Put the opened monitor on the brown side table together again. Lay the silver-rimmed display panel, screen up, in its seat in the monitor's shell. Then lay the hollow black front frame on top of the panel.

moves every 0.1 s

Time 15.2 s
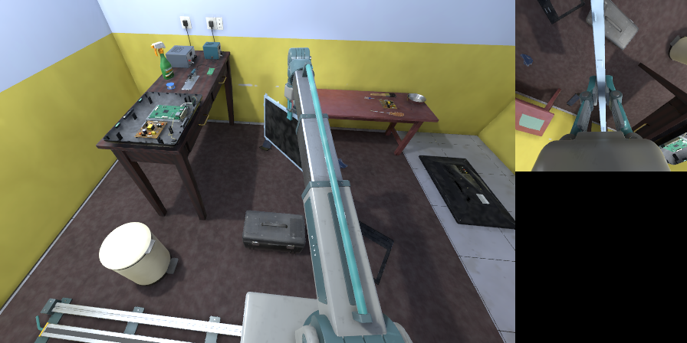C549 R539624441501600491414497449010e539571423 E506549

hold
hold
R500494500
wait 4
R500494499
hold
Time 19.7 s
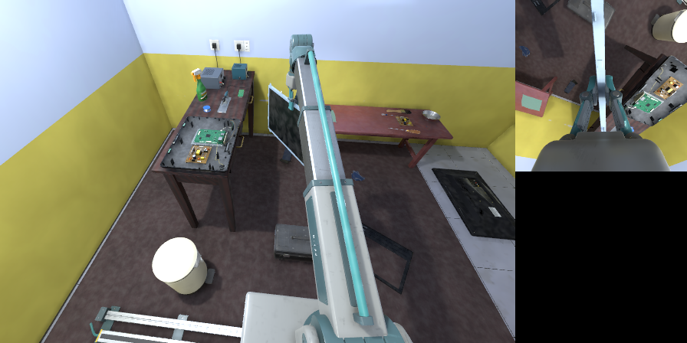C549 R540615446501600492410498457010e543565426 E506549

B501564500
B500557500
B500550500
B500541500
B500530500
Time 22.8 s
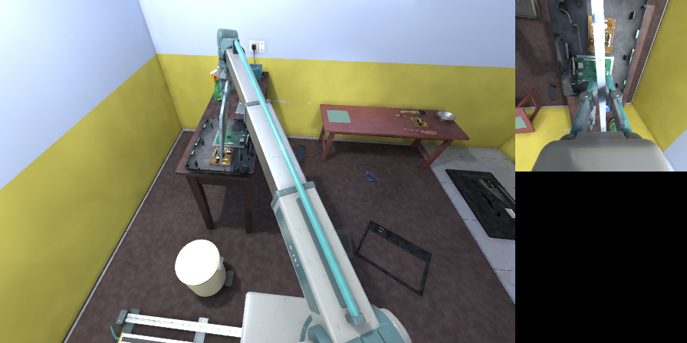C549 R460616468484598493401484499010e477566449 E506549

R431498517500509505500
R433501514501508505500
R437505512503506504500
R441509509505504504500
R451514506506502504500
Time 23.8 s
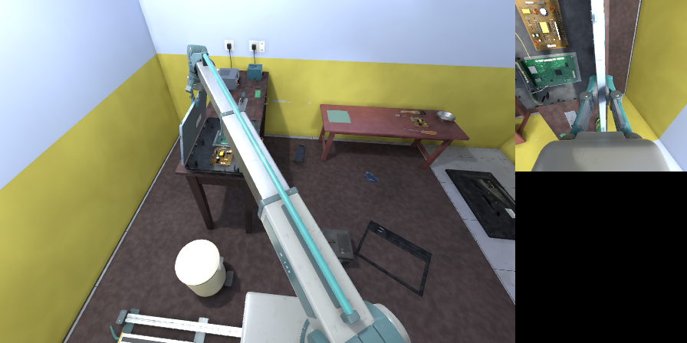C549 R424629475474597502404474509010e451579452 E506549

R536519495502500517500
R543515495502500521500
R546517494503500523500
R546519495503500524500
R545522494503500524500
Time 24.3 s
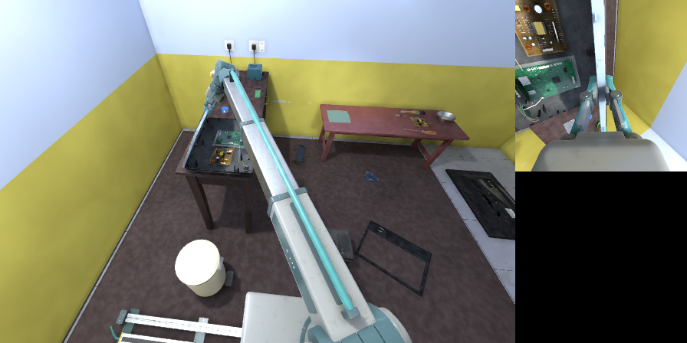C549 R439640474448585504415448509010e477594448 E506549

R543525495503500525500
R541528495503500525500
R539531495503500525500
R537534496503500525500
R534536496503500525500
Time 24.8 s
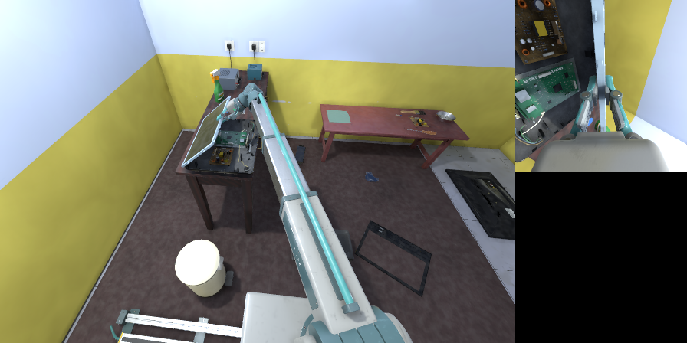C549 R454652472423563507437422506010e504616444 E506549

R531539496503500525500
R528539497503500524500
R522534497502500521500
R517525498502500516500
R511514498
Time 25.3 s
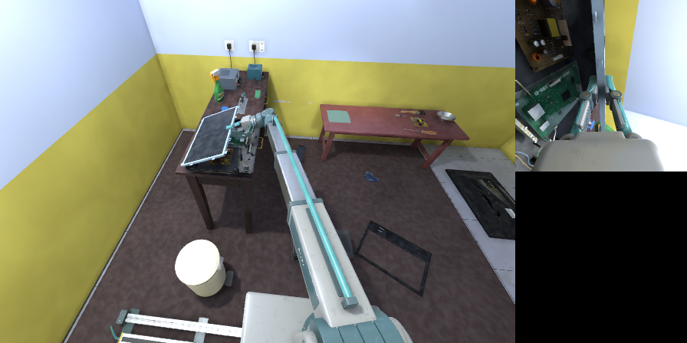C549 R464667471407536508464407504010e520643442 E506549

R507506499
hold
R502499499500500501500
hold
hold
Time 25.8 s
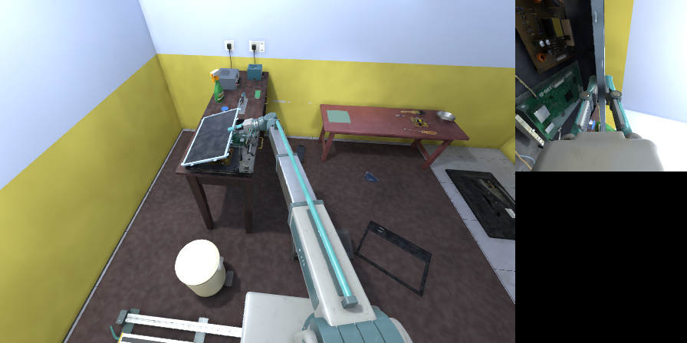C549 R465669471406533509468405503010e522647442 E506549

hold
R505499498500500501500
R508499498501501502500
R512500497501501503500
R513500496501501504500
R514501496
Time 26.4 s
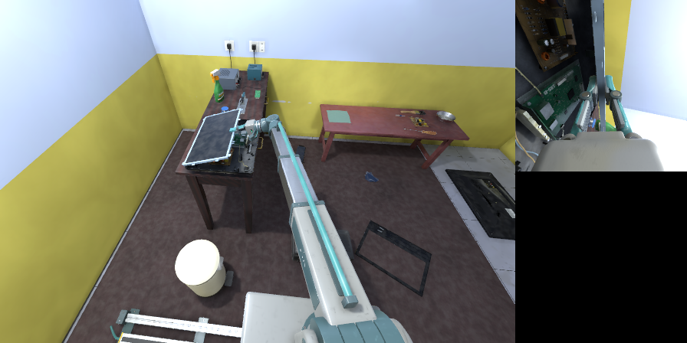C549 R468670471405530510470405503010e524648441 E506549

R513501496501500503500
R513502497
R513502497500500502500
R512502498
R510502498
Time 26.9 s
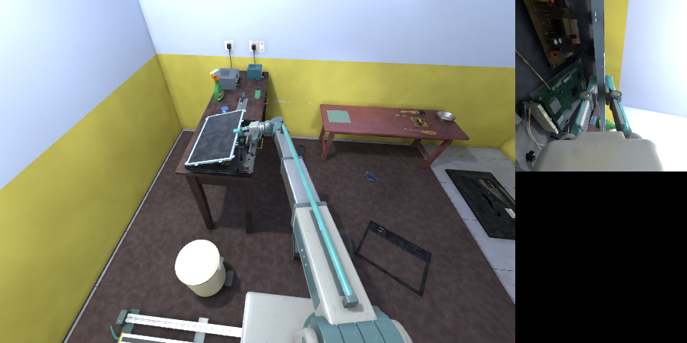C549 R472671470404527510473404503010e529651440 E506549

R506501498
hold
hold
hold
hold
R503501499500500499510
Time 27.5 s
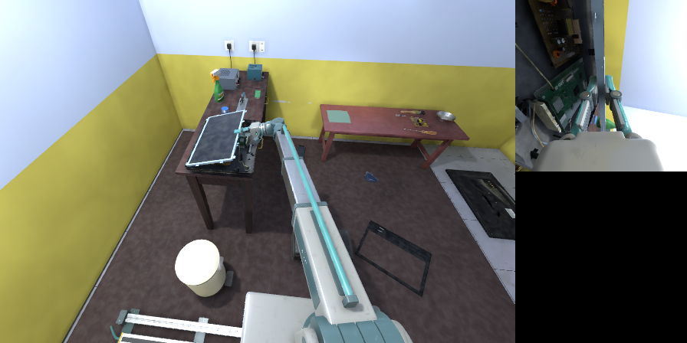C549 R474672470404527510473404503010e530652439 E506549

R504505499500500498514
R505511499500500497500
R505516499500500496510
R504519499500500496500
R504521499500500495504
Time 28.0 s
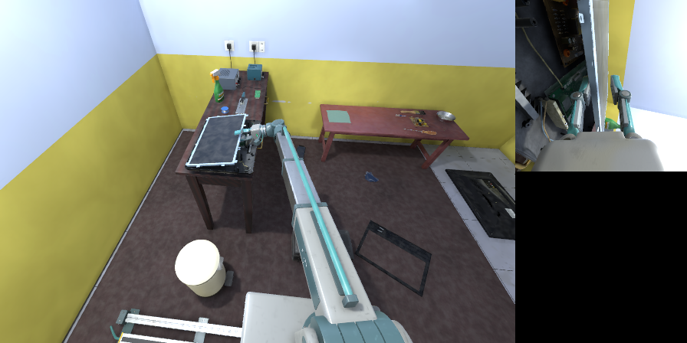C549 R475677470405531510469405503032e531654439 E506549

R503521500500500495500
R502520500499500495500
R501517500499500496500
R500513500500500497500
R500510500500500497500
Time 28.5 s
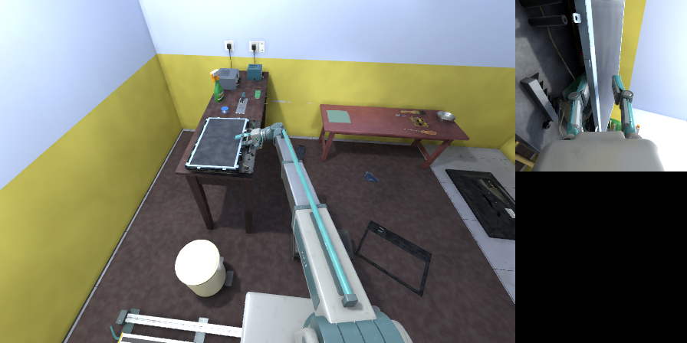C549 R475685470407536510464407504037e530659440 E506549

R500508500
R500506500
R500505500500500499500
hold
hold
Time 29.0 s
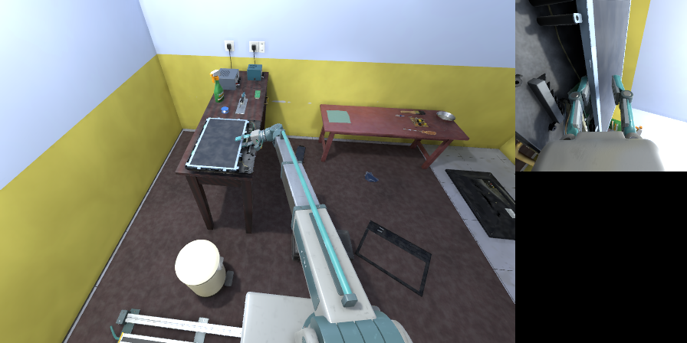C549 R475687470408538510462408504036e530660440 E506549

hold
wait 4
R501501500
hold
hold
R506498499
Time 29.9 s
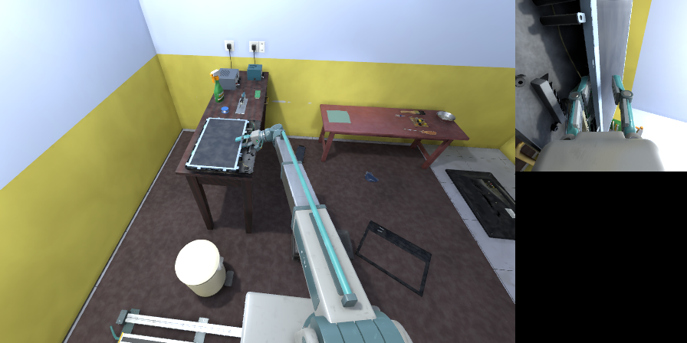C549 R476688470408538510462408504036e530661440 E506549

R512495499
R521491498
R528488497
R536480496
R543473495500500500540
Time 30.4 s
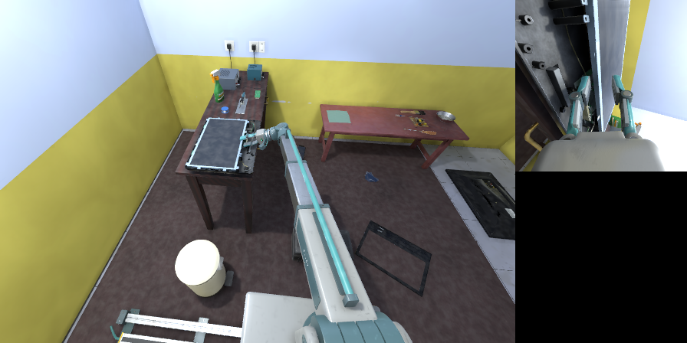C549 R484684469408538510462408504036e537657439 E506549

R549470494500499499540
R553474492501498498540
R553492490502496496540
R552512488503494493540
R551534485504493490530
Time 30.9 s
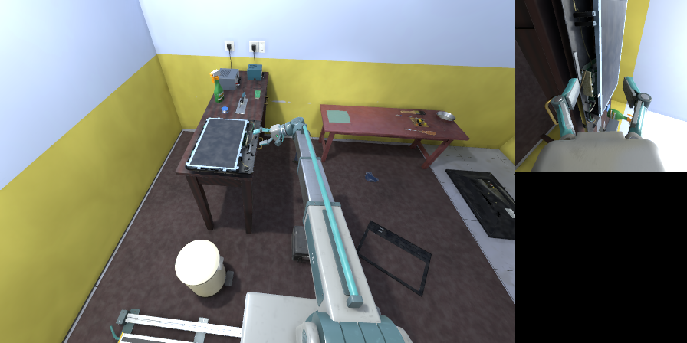C549 R504677466409542508458409501079e554650437 E506549

R549547484505491489500
R549554483505490488500
R549557483505490487500
R549558483505490487500
R549558483505490487500
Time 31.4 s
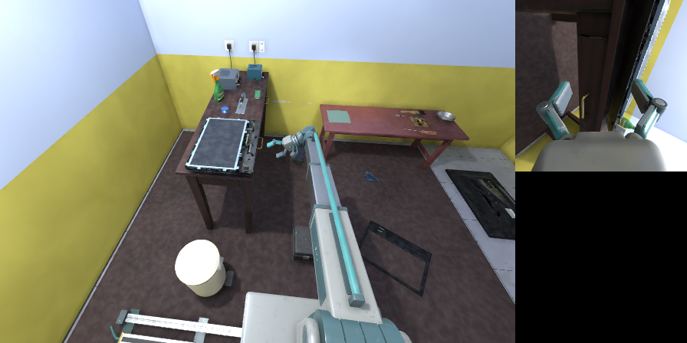C549 R523698459417555500445417489096e568661435 E506549

R549557483505490487500
R549558483505490487500
R549557483505490486500
R549558483505490486500
R549557483505490486500
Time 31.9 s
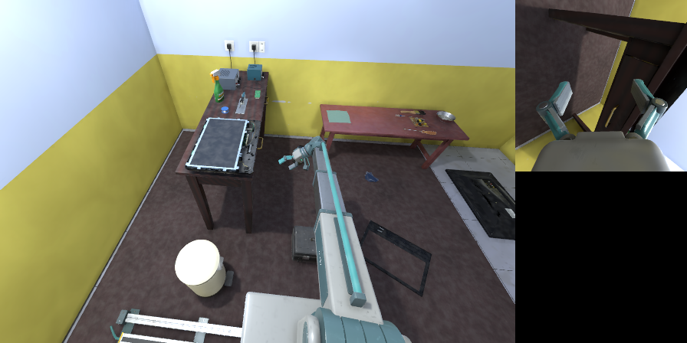C549 R543721453428569494434429475096e579674432 E506549

R549558483505490487500
R550557483505490487500
R549557483506490487500
R550557483506490487500
R549557483506490487500
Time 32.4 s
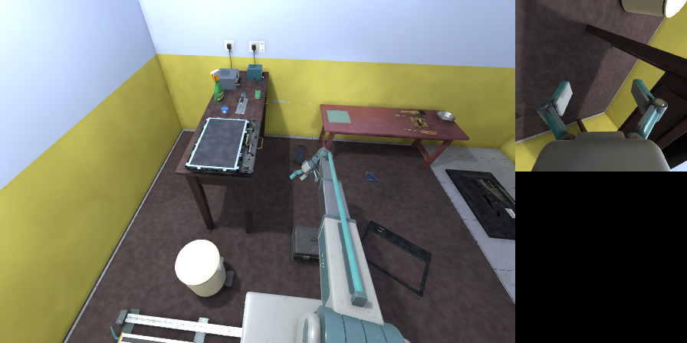C549 R562743446442581491427444461096e590688428 E506549

R549558483505490486500
R550557483505490486500
R549557483505490486500
R550557484505490487500
R550557483505490487500
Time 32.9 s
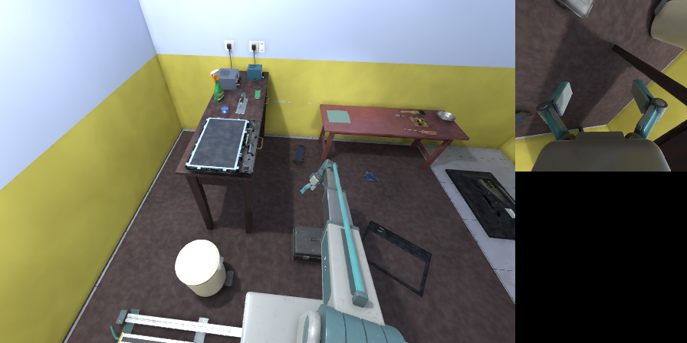C549 R582766439459591490425460447096e599704423 E506549

R549557484505490487500
R549557483505490487500
R549557484506490486500
R549557483506490486500
R550556484506490486500
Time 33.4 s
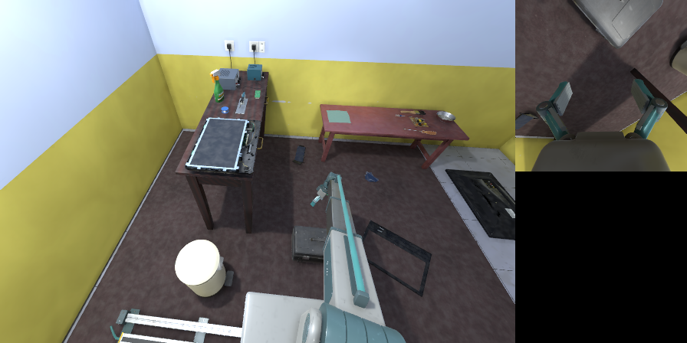C549 R601789432477597493428478435096e607722416 E506549

R550556483505490487500
R549556484505490487500
R547554484505491488500
R543549486505492488500
R534539489504493491500
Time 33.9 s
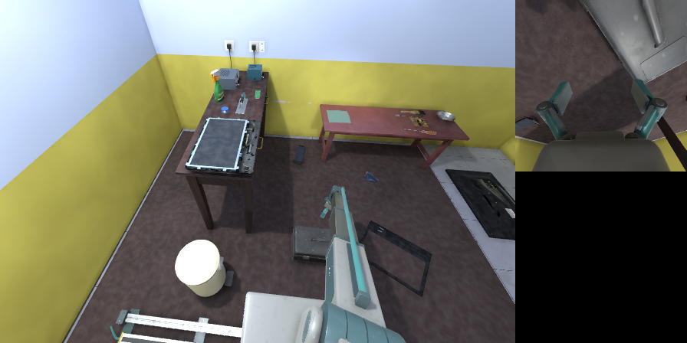C549 R619809427492600497434493425096e616740408 E506549

R524527492503495493500
R513515495
R506507498
hold
hold
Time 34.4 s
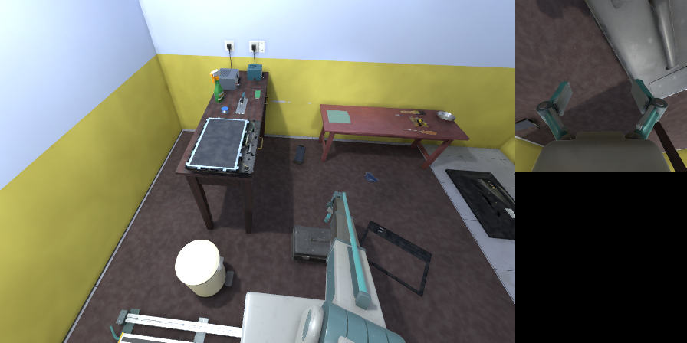C549 R627818424500600501438500422096e618746405 E506549

hold
hold
B500498500
B500493500
B500486500
B500478500
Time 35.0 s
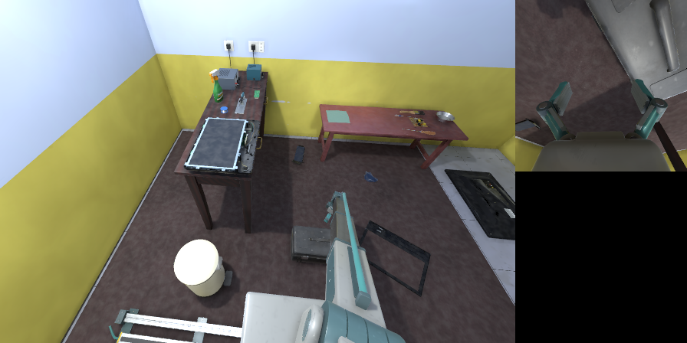C549 R627818424500600500438500422096e619746405 E506549

B500470500
B500462500
B500456500
B500450500
B500444500
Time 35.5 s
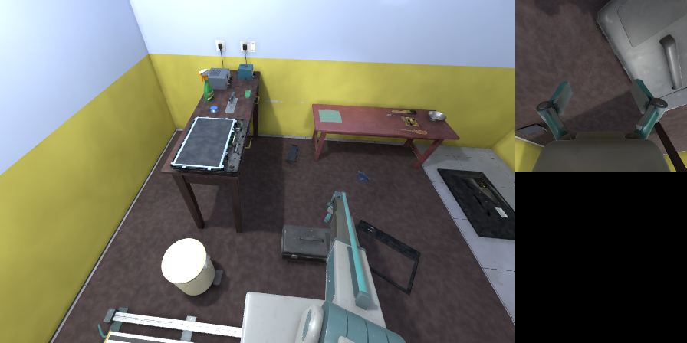C549 R627818424500600500438500422096e619746405 E506549

B499439500
B499435500
B500431500
B500428500
B500426500
